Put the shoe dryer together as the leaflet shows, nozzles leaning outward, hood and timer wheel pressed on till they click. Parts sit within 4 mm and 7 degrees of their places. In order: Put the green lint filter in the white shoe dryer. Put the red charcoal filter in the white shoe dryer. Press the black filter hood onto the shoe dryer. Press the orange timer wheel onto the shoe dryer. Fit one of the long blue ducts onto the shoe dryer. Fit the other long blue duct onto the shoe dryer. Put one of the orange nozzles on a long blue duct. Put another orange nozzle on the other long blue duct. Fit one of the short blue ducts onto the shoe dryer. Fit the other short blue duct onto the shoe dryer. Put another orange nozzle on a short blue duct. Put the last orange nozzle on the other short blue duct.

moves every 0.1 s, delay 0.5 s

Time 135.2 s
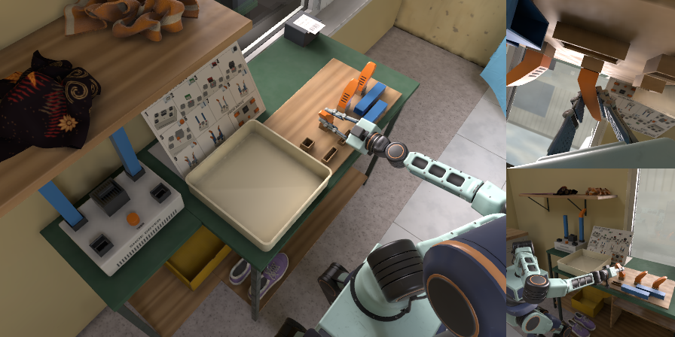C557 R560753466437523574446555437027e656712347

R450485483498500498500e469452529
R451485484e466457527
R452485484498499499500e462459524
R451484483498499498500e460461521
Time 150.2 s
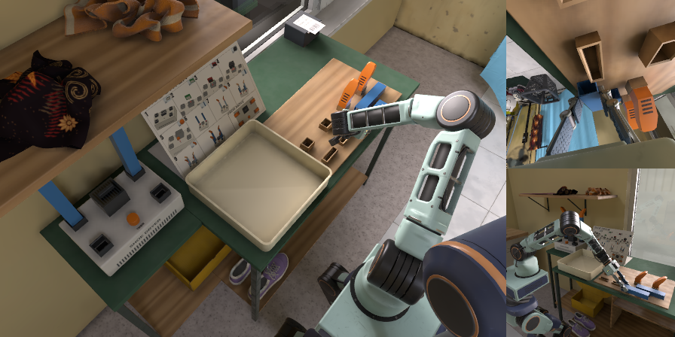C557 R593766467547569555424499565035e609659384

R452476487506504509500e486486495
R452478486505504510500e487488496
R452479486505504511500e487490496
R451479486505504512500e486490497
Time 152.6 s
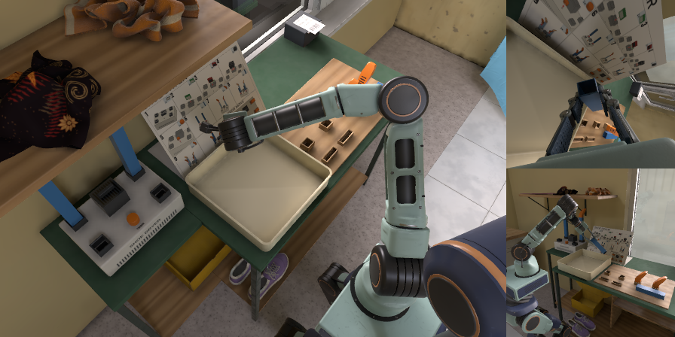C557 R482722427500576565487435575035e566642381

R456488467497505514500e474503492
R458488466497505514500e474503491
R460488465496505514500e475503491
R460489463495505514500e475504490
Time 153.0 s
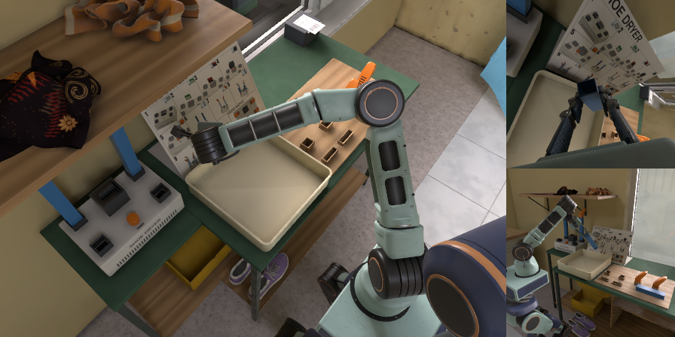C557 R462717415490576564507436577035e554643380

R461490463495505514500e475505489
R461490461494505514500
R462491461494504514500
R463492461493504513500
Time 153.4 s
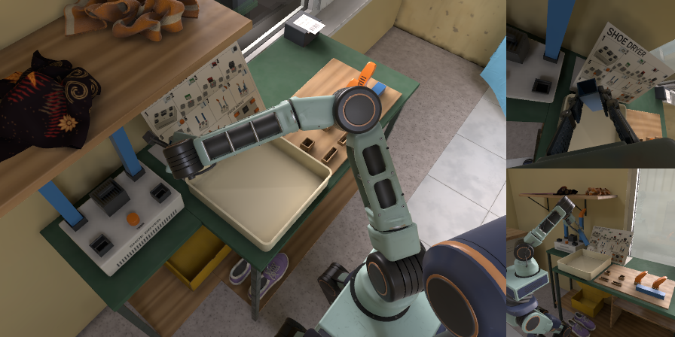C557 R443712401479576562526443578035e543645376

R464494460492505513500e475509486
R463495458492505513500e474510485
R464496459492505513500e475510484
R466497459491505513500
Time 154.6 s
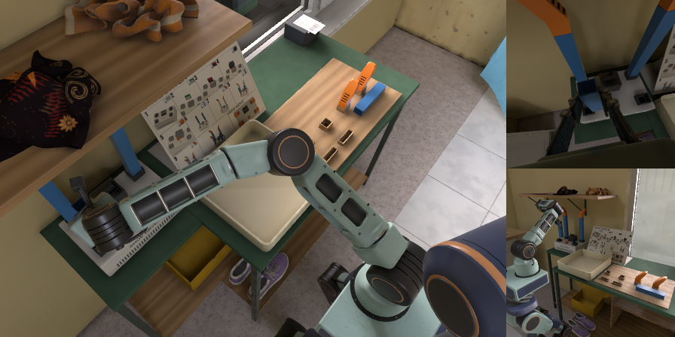C557 R395705350450573546564495576035e509655357

hold
hold
hold
R501505500501500499500
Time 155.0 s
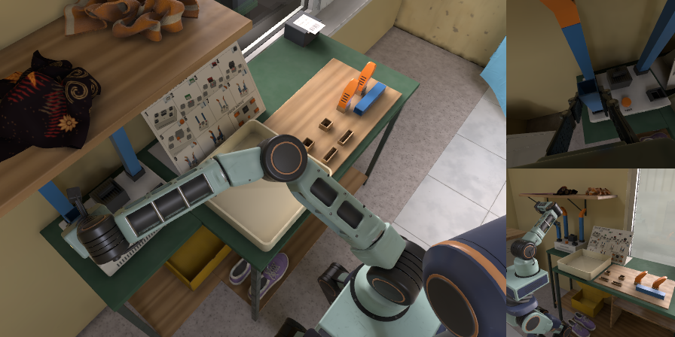C557 R392708346448572545565500576035e507656356

R501509499
R500512499
R500512499
R500513500
R500513500
R500511500
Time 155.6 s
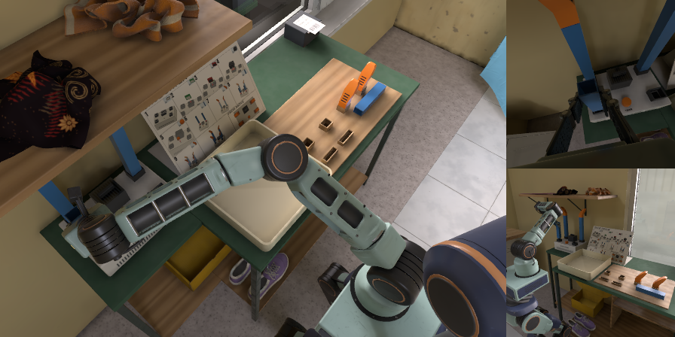C557 R392709347448572545565500576035e507657356

R500510500e497507503
R500506500
hold
hold
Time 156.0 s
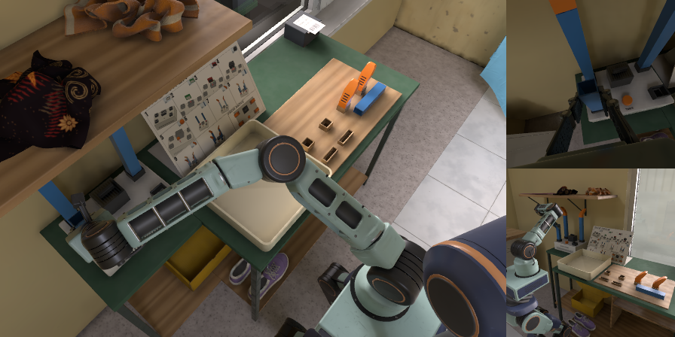C557 R392714346448572546565499576035e506658356

R500502500
R500501500500501499515
R500500500
R500500500500500500500
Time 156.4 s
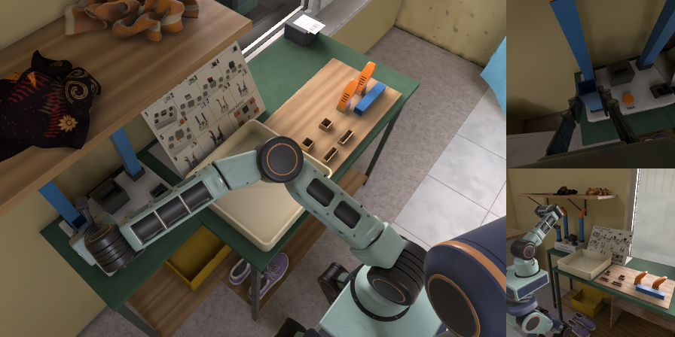C557 R392717346448572546565499576035e506660357

hold
hold
hold
R501499499
R507496494
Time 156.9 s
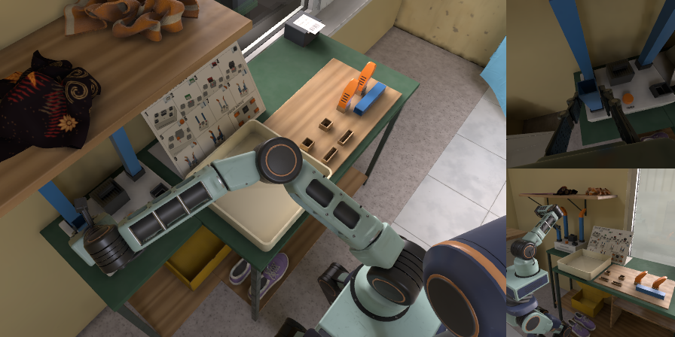C557 R392718346449573546566499575046e505660357

R514491488
R520486484
R523483482
R522477482
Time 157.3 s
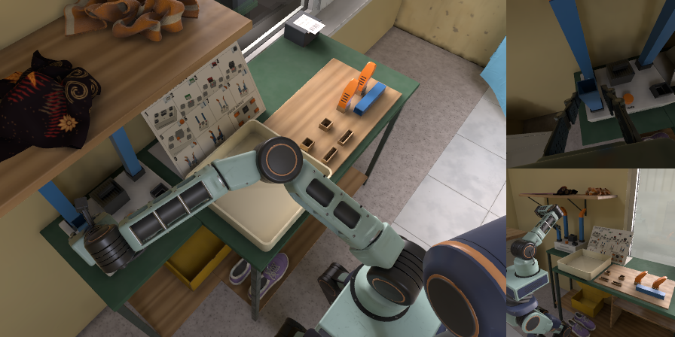C557 R392718346448572546566499575050e505660357

R518473484
R512476489
R507482494e504494498
R502491498
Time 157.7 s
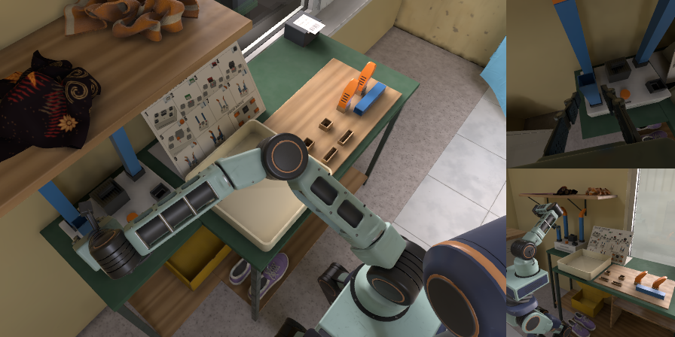C557 R398714342448572546566499575050e508656357

hold
R500500500
hold
hold
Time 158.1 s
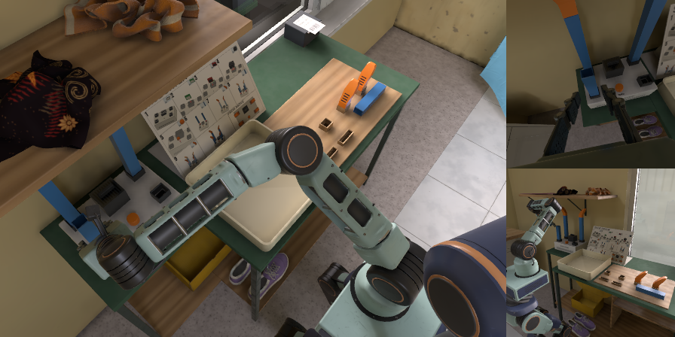C557 R406703335448572546565499576050e513648355

hold
B500499500
B500497500
B500493500
R500500500 B500489500
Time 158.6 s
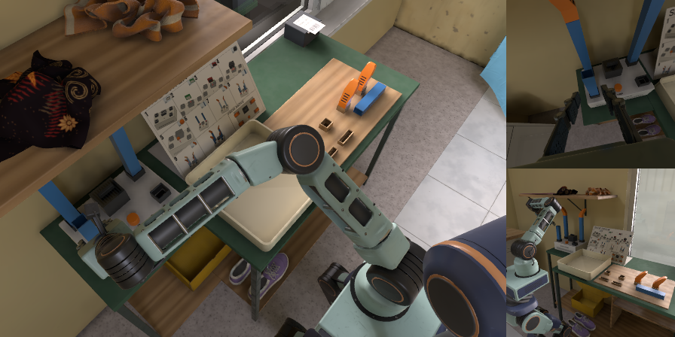C557 R406701334448572546566499575050e513648355

B500485500
B500482500
B501479500
B501476500
B500473500
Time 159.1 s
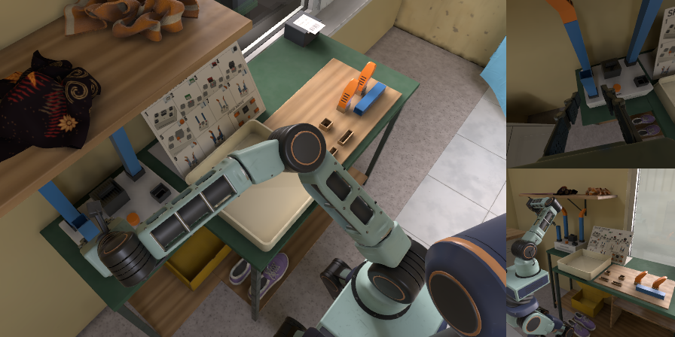C557 R407701336448572546566499575050e514648356

B500471500
B500468500
B501466500
B501464500
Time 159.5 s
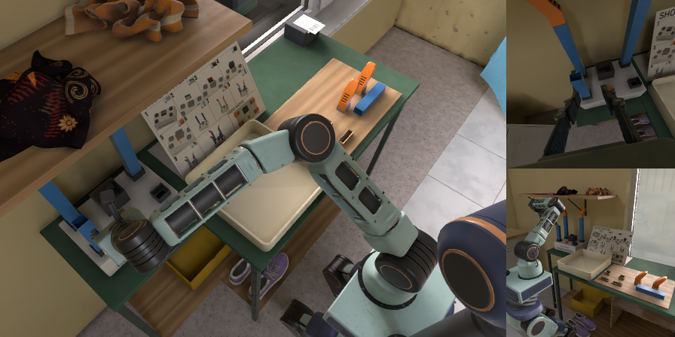C557 R413701342448572546566499575050e519648361

B501464500
B500463500
B500461500
B500461500
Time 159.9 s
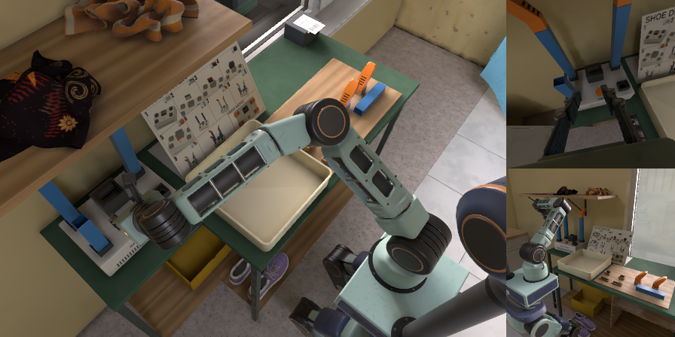C557 R421701352448572546566499575050e527648371

B501461500
B501461500
B501463500
B500464500
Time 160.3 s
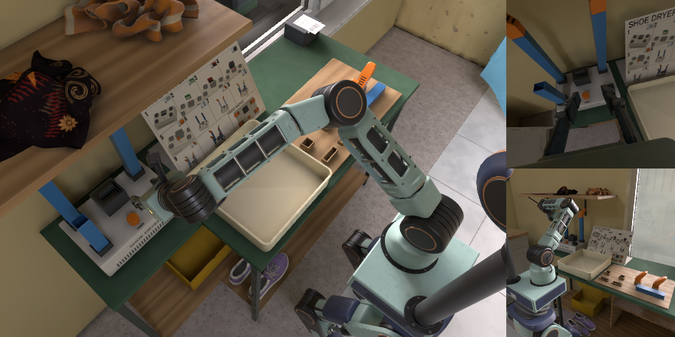C557 R432701364448572546566499575050e538648383

B500465500
B500467500
B501469500
B501471500
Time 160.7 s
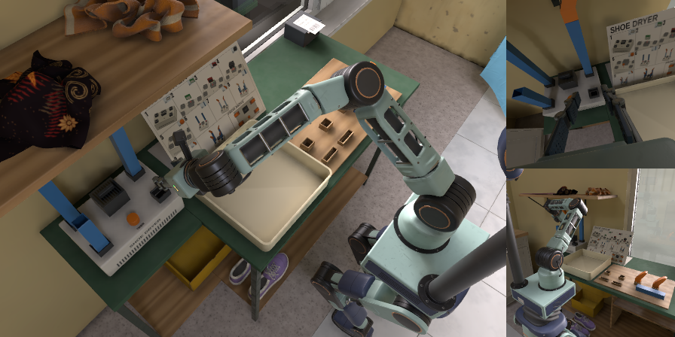C557 R443701377448572546566499575050e549648396

B500473500
B500476500
B500480500
B501484500
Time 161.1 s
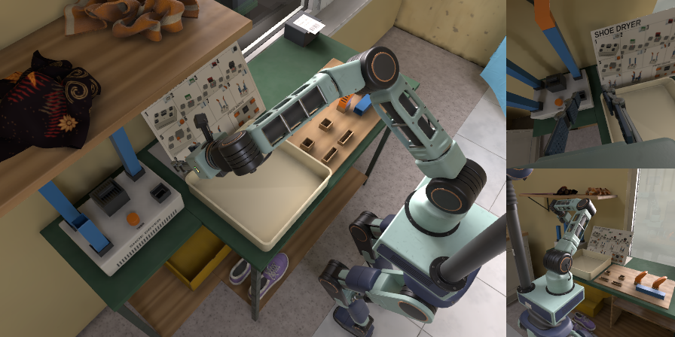C557 R453701389448572546566499575050e559648408

B500487500
B500490500
B500494500
B500497500
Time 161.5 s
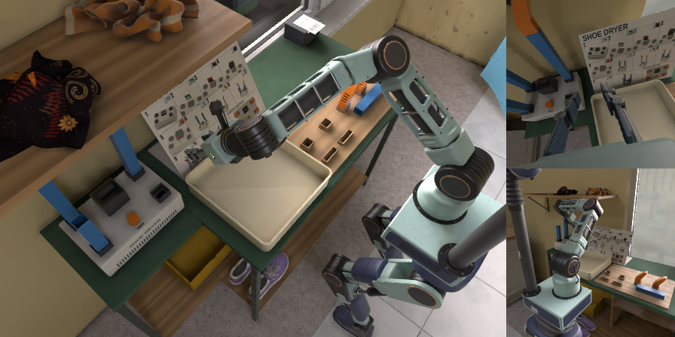C557 R460701397448572546566499575050e566648416

hold
hold
hold
R503502510502498502504
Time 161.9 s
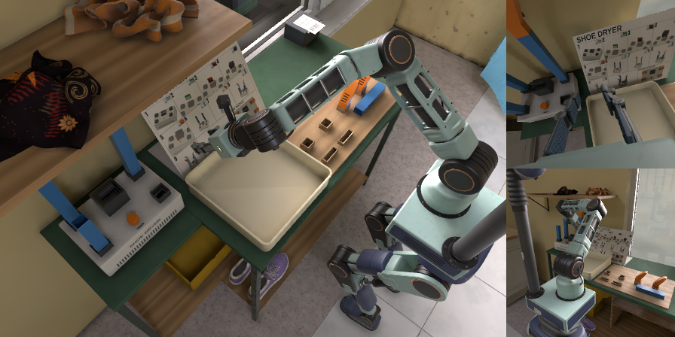C557 R464701401448572546566499575050e570648421

R508504522504495505500
R513506535506492508500
R515507541507490510500e542494536
R517508546507489511500e547498538
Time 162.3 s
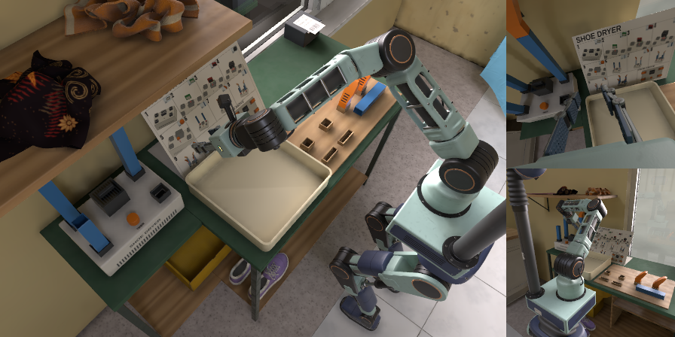C557 R464701401448572546566499575050e571648422

R518510549507489512500e551502539
R520510549506488510500e553508538
R521510548504487508500
R522509547503488506500
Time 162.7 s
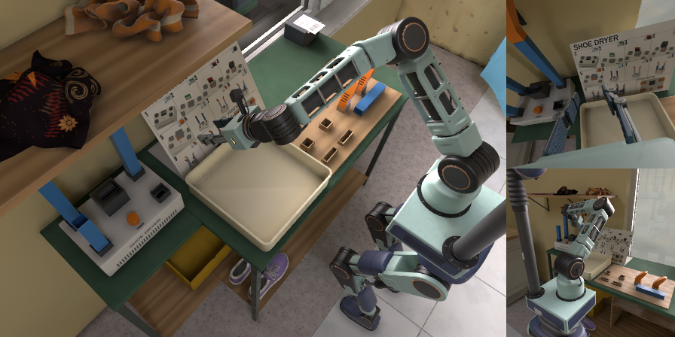C557 R468703412438564546559499581054e580646429

R524510547502488504500
R525509545500488502500
R526509544500488501500
R523508535500490499500
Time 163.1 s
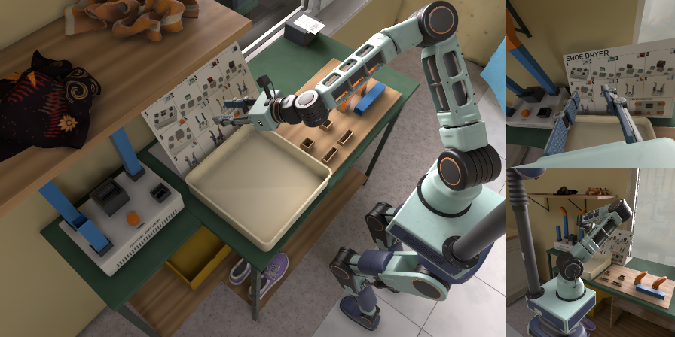C557 R476707433421548539544499590054e601647446

R518507525499493497500
R515506521499494497500
R515505521499494497500
R516506520499494495500
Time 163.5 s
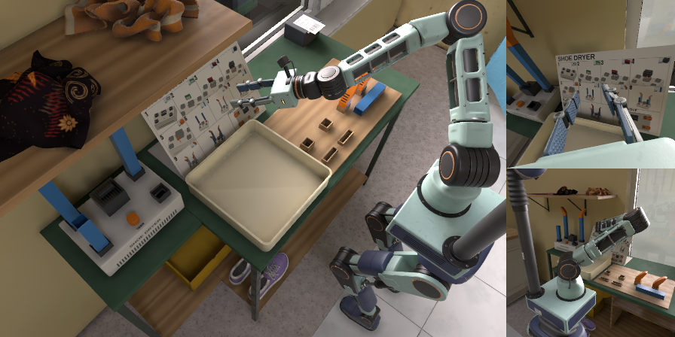C557 R487710453413543525527499596054e626654457

R517505519499494494500
R518504520499494494500
R519504521499494494500
R527506527500492491500
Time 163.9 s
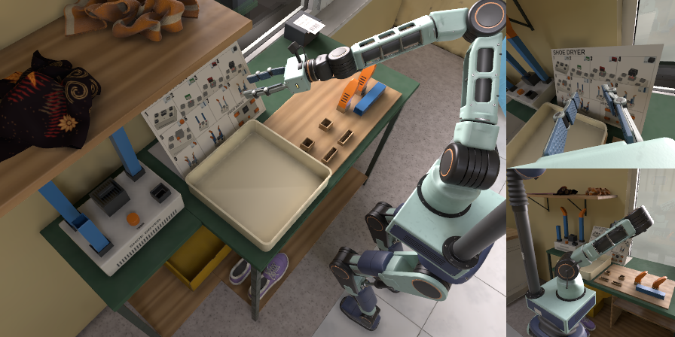C557 R495714465412545514515499599054e638651454

R535508531500489488500
R541509533501488486500
R545511532501488484500
R547511530502488484500
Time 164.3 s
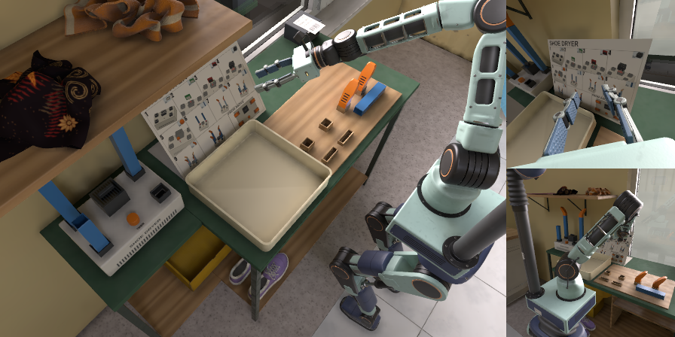C557 R503716474415552505506500600054e635637443

R547511527503488485500
R548511525503488486500
R548510524503489487500e503511513
R549510522503489490500e507511513
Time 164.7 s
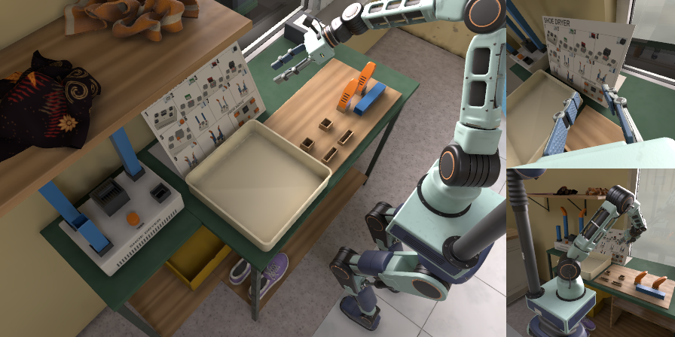C557 R519719487426566493489499599054e627632437

R550509520503489492500e508510511
R550508518503489494500
R551508517502489495500
R552508516501489496500
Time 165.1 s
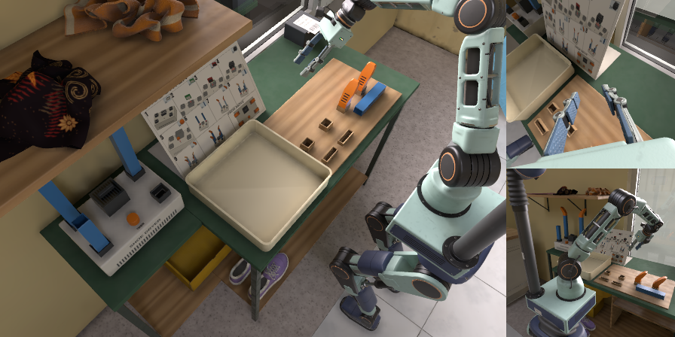C557 R540723498444581484472500596054e624634440

R552508515501489497500
R551508514501490499500
R552509514500490500500
R552509513499490501500
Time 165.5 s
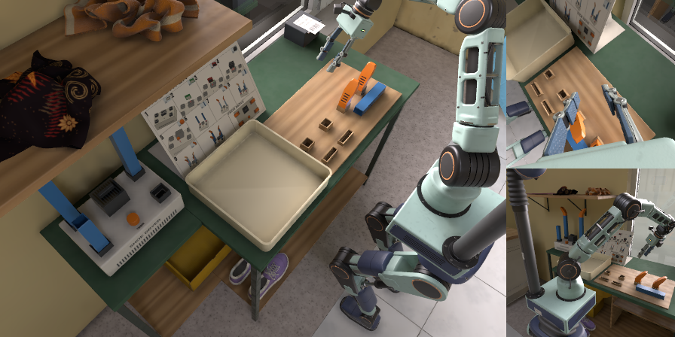C557 R562727507456588480457499590054e628639444

R552510512498490502500
R551510511497490503500e522529517
R551511510496490503500
R547513510496491503500
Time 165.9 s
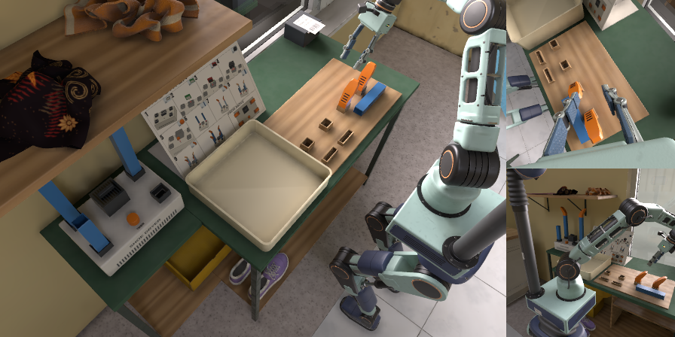C557 R584730513463589475443499582054e635643449

R540515508497493503500
R525516505498495502500
R513516503
R503510501
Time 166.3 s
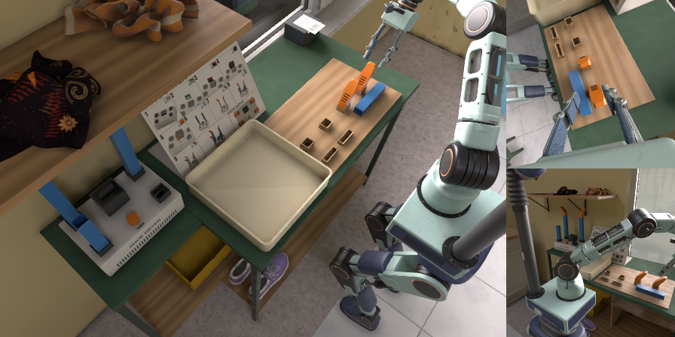C557 R607734518464587466431499573054e644653455

R501504500
R500500500
hold
hold
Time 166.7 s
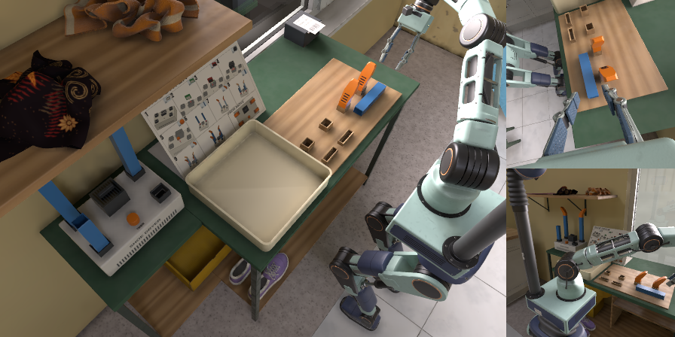C557 R622741521464584459425499566054e649667462

R498509497
R496519495
R495525493
R494525493500500499500
R494524493
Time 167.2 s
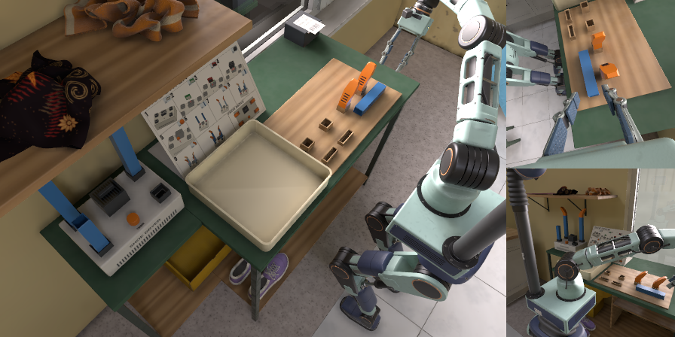C557 R622742521464584459425499566054e649668462

R495523494
R496522494
R495522494
R495520495
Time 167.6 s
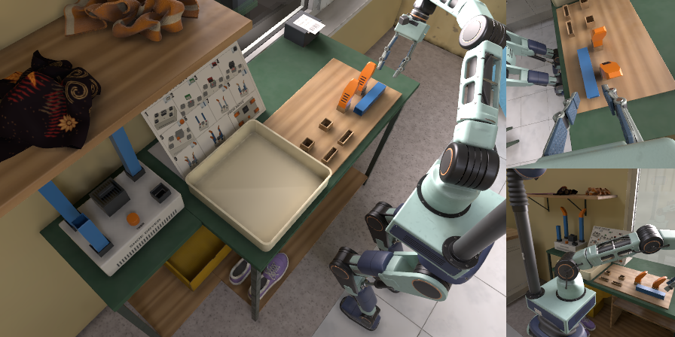C557 R621749519464584459425500566054e650668462

R496516496
R498509498
hold
R500500500
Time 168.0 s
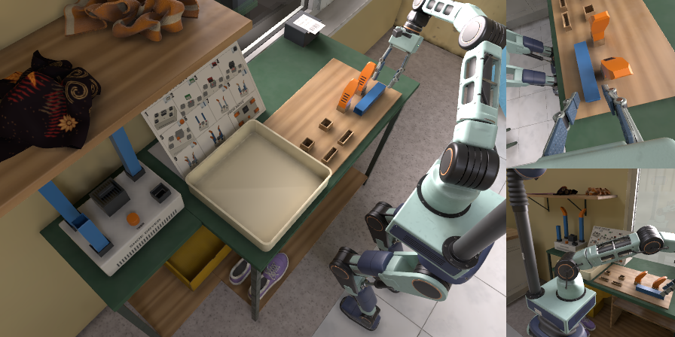C557 R619759516465584459425500566054e650669462

R500500500501500500470
hold
hold
hold
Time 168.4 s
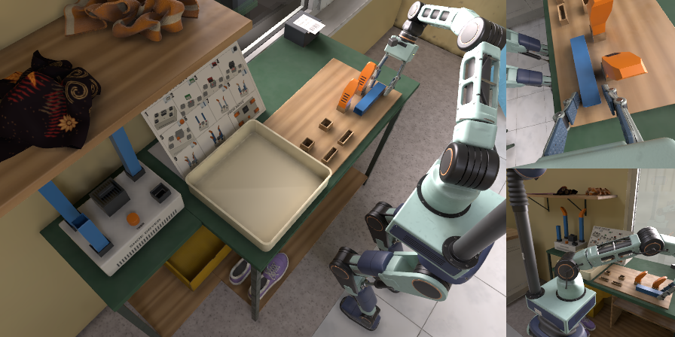C557 R617766514465584459425500566054e650670463

hold
hold
hold
hold
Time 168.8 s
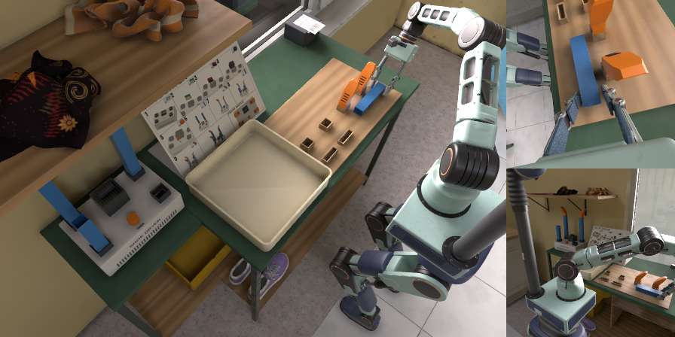C557 R617766514465585460425500566045e650670463

R502490502
R505479505e504497499
R507472507
R507471508
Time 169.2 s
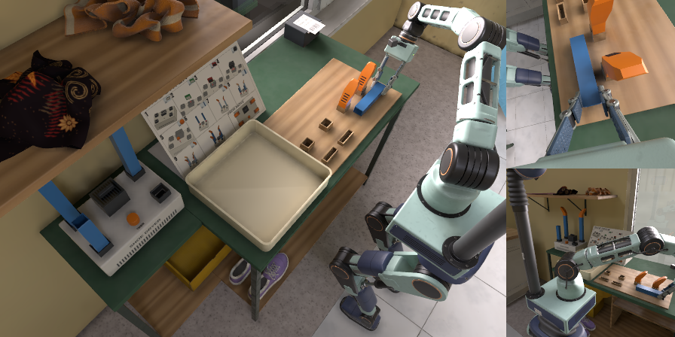C557 R617766514465585460425500566035e650670463

R506469508
R506470507
R506469507
R503470506499499501500
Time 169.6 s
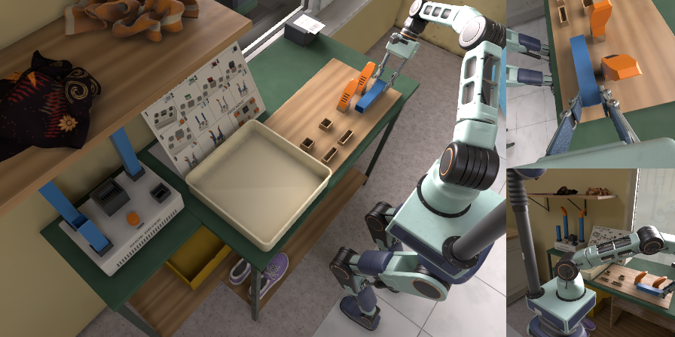C557 R618762515465585460424500566035e650669462

R494470500499499503500
R482471494500498505500
R467478488500496508500
R454487484501495512500
